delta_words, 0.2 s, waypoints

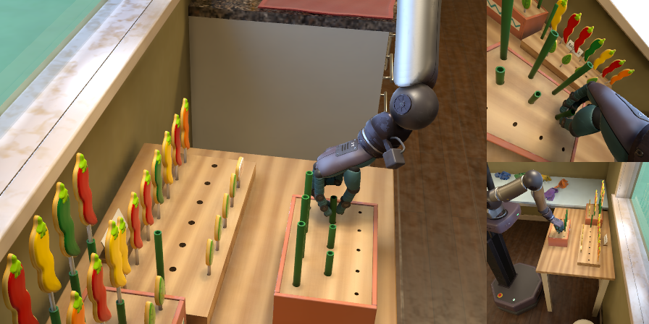R 172 741 965, 2 100 1, -99 2 17, 4, tips 15 36 124, 24 56 125, 7 54 125, -10 41 62, -21 39 56. Base. Camera 863, 1 56 83, 100 -2 0

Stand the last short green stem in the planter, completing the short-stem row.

R down 9 tipaway 0 close 4t501504499i499497499m500500500r500500500l500500501 B500500500
